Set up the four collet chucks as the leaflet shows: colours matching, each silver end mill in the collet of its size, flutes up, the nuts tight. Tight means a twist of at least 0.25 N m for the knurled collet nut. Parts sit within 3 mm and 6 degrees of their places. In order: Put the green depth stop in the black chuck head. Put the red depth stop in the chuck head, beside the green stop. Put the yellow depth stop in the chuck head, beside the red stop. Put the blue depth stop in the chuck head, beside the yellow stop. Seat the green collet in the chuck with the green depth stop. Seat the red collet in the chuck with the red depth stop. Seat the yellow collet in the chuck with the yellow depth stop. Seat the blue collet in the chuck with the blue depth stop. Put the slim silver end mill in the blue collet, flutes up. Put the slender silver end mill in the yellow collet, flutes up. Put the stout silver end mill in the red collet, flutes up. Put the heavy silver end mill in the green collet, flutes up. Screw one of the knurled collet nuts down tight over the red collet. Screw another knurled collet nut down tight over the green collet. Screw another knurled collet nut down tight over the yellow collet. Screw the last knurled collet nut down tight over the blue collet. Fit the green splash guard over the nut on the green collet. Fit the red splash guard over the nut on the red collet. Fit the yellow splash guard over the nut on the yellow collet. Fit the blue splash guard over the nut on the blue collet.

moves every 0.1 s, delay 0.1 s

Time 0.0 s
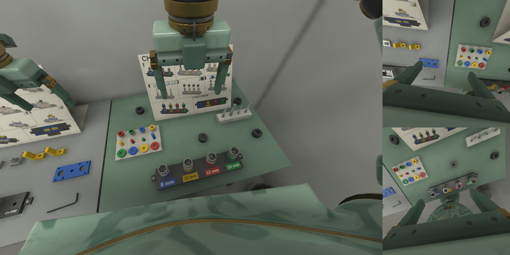C557 R502550308501600500599499512110e573505313 L398569317500600500599500511110e368535254

hold
B498497506
B493488519
L501499498 B487477536
B483470548
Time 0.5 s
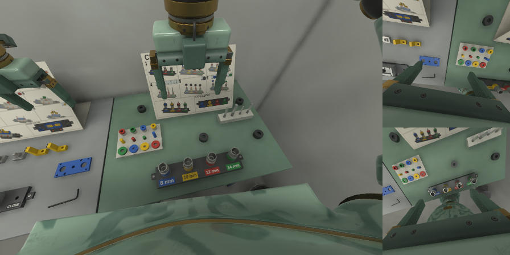C557 R503550308501600499599499512110e574505312 L399570317501600500599499511110e368535256

R503499497 B481467553
B482469549
B486476539
B492486522
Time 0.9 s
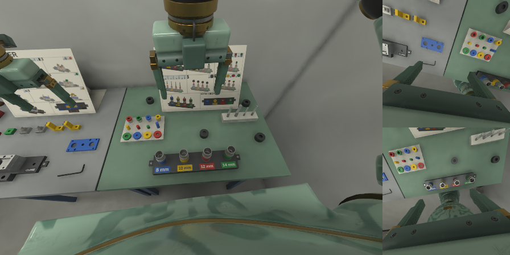C557 R502550308501600500599499512110e572505313 L398569317500600500599500511110e367536257

R499500501
hold
L499500501
hold
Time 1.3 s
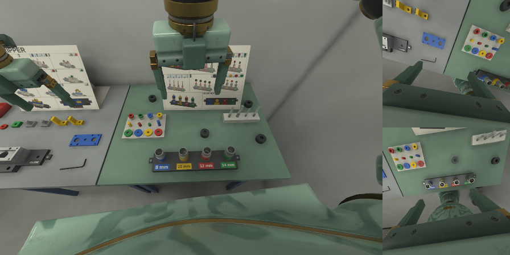C557 R503550308501600500599499512110e573505312 L398570317500600500599500511110e368535254

hold
hold
hold
R513500500500501500500 L511504505500500500460
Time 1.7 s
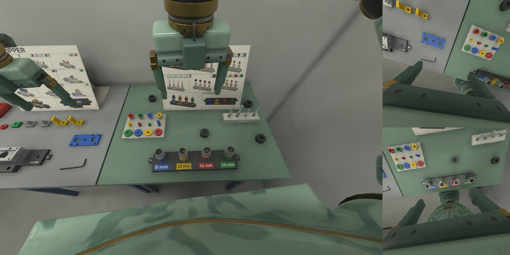C557 R502550308501600500599499512110e573505313 L398569317500600500599500511110e368535254

R529502501500503500500 L525510511500501500460
R544506503500504500500 L537518517500501501460
R551510503500504500500 L541525520500501501460
R553513502500505500500 L542530520500501500460
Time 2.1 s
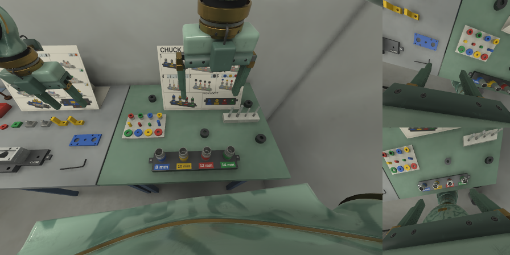C557 R516552308501600500600499508110e584506311 L410575322500600500599500510053e371537261

R553514502500505499500 L541532519
R554515502500505499500 L539534518501501500500
R554516503500505499500 L539535518e526528526
R554517503500505499500 L538537518501501500500e528529524
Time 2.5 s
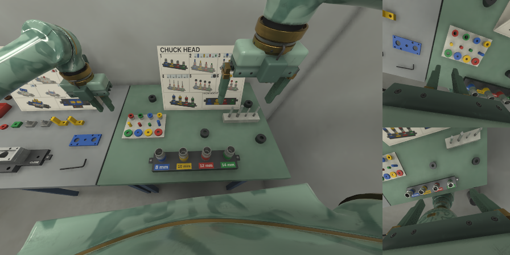C557 R539559309500600500600500500110e606512301 L427590331499600500600501509028e380545274

R553517503500505499500 L536539517
R553518502500505499500 L533542516501501499500
R552520502500505499500 L530543514501502499500
R551522502500505499500 L525544512
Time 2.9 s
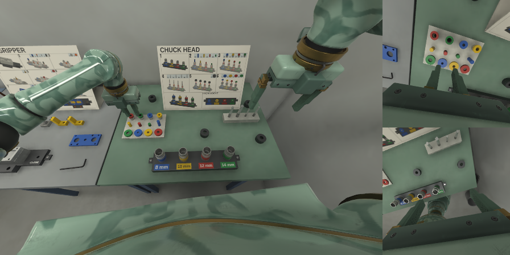C557 R561567310500600499600500493110e625520285 L442607338500600499600500508028e392557284

R550523502500505499500 L518543509501501500500
R548526502500505498500 L511535505
R541527501501505498500 L504523502
R527523501 L500510500
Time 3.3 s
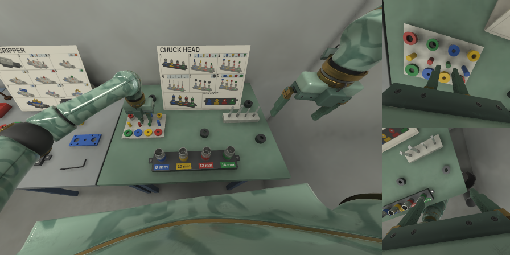C557 R581577311500600499599500486110e635529267 L449623341500600499600500506028e402567286

R514517501500502499500
R505509500 L499500500
hold
hold
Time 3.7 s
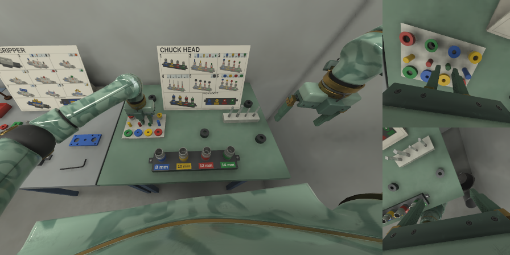C557 R587584311501600499599499484110e637533261 L449625341500600500600500506028e402568286

hold
hold
L502504501
L504508501
L503509500
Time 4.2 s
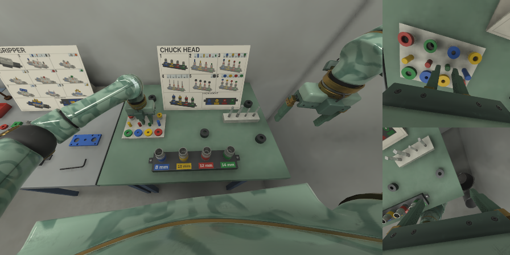C557 R587583311501600499599499484110e637533261 L450626342500600500600500506028e403569286

L500507500
L500504500
hold
hold
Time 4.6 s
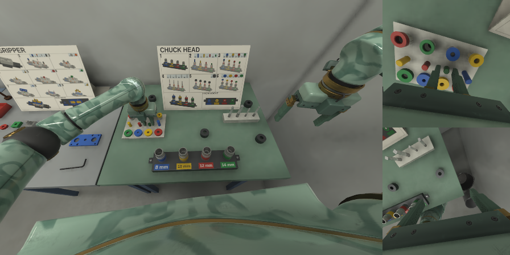C557 R587583311501600499599499484110e637533261 L450629342500600500600500506028e404570286

L500500499500500500481
hold
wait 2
L500498500
L501490500500500500495
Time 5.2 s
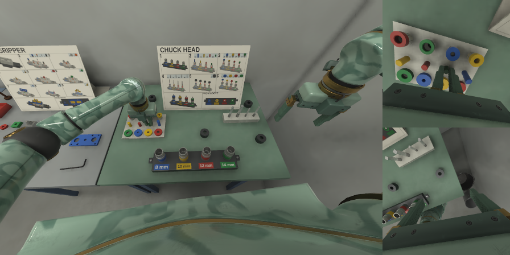C557 R587583311501600499599499484110e637533261 L450629342500600500600500506013e404570286

L504481498500500500504
L515475493
L527472487
L537475483
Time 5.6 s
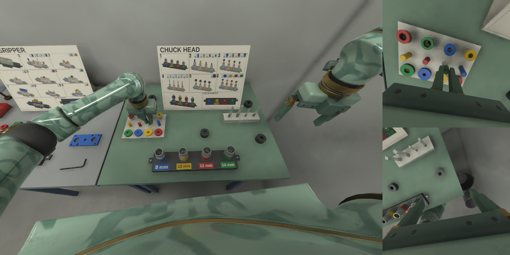C557 R587583311501600499599499484110e637533261 L453622340500600500600500506013e404567287

L542480480e517493513
L545483479e521494513
L546485479e524493515
L546488479e526492514
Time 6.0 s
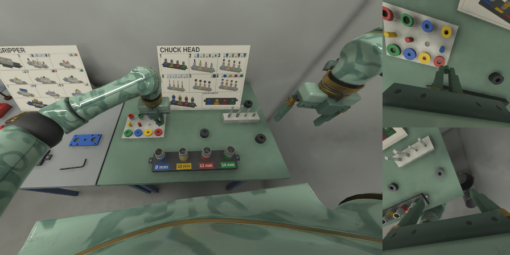C557 R587584311501600499599499484110e637533261 L471613332500600500600500506013e410563292

L546489478e529492514
L547489478e532492513
L546491478e534493511
R500499500 L546491478e536492509
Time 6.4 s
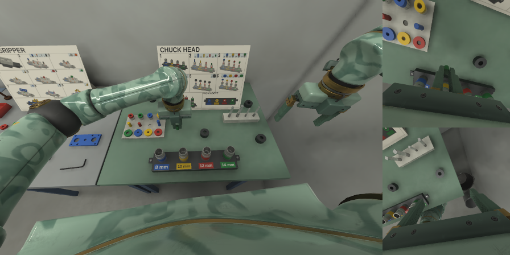C557 R587583311501600499599499484110e637533261 L490608323500600500600500506013e422560298

L547492478e539493508
L547493478e541494506
L547494478e542494503
L547494478e543494499
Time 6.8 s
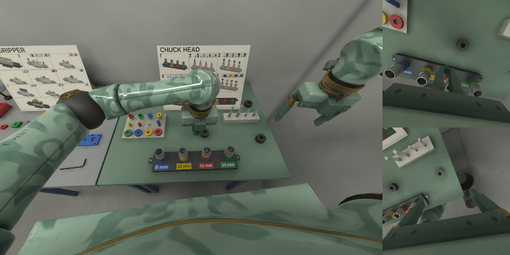C557 R587583311501600499599499484110e637533261 L511605313499600500600501506013e439556302

L547495478e544495496
L543496479e541496494
L540498481e538497492
L529499486501500499500e528498493
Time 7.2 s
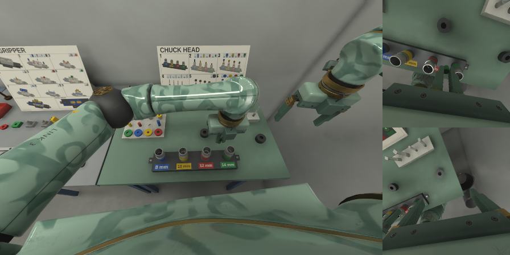C557 R587584311501600499599499484110e637533261 L530603304499600499600501506013e458554301

L518500491e517502494
L508501496e507502497
hold
hold
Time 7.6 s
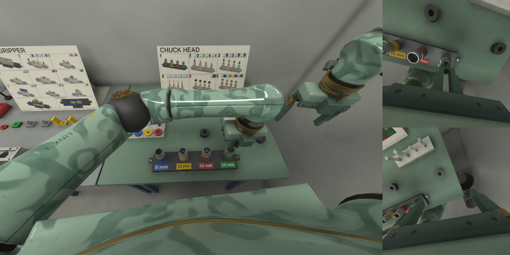C557 R587583311501600500599499484110e637533261 L539603299500600500600500506013e467554298

hold
L499507498
L498514497
L498515498
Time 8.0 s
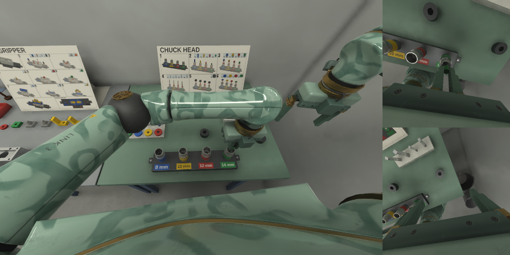C557 R587583311501600499599499484110e637533261 L539605299500600500600500506013e467554298

L499512499
hold
L500502499
hold
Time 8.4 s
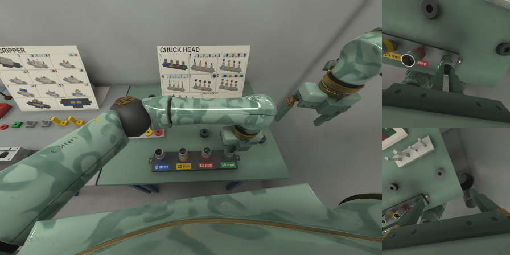C557 R587583311501600499599499484110e637533261 L539609299500600500600500506013e466558297

hold
L500499500500500500513
hold
hold
L499500499
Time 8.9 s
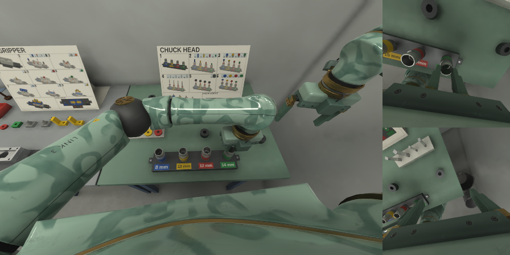C557 R587583311501600499599499484110e637533261 L539609299500600500600500506026e466558297

L498499500
L492495503
L482490507500500500503
L467491513e469498509
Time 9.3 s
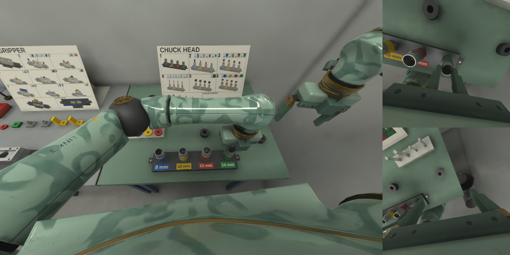C557 R587584311501600499599499484110e637533261 L538609299500600500600500506026e465557298

L456495518e458502509
L450500520e453503507
L450502521e453503503
L450503520e455503499
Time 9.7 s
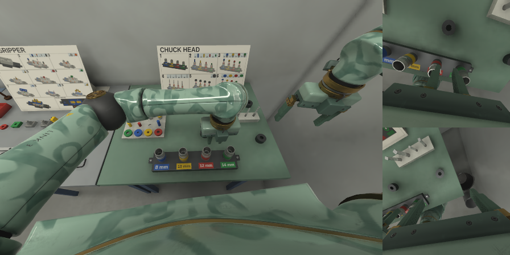C557 R587583311501600499599499484110e637533261 L521606306501600501600499506029e448557301

L450504520e456504496
L450504520e457505494
L450505520e459505491
L450506520e461505488
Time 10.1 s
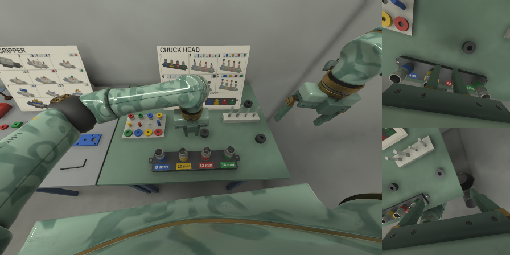C557 R587583311501600499599499484110e637533261 L499608316501600501600499506029e428559300

L451507520e464505487
L451507520e467505486
L450508520e469505484
L450508520500500501500e473505484
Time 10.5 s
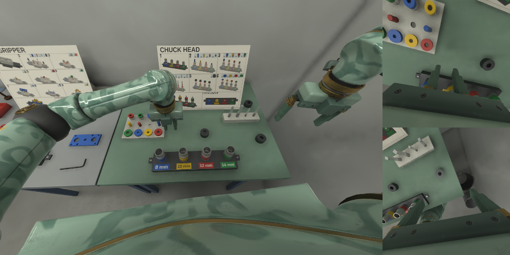C557 R587583311501600499599499484110e637533261 L478611325501600500600499506029e412561294

L450509520
L451510520
L452511519
L455512518
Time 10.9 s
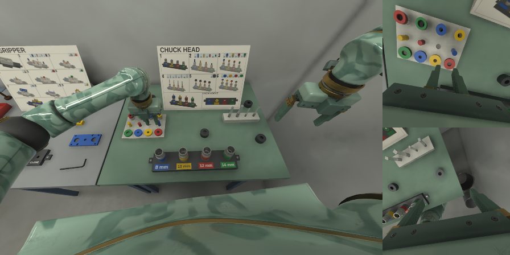C557 R587583311501600499599499484110e637533261 L457615334500600500600500506029e401563287

L459513516
L471512512
L483510507
L493505503
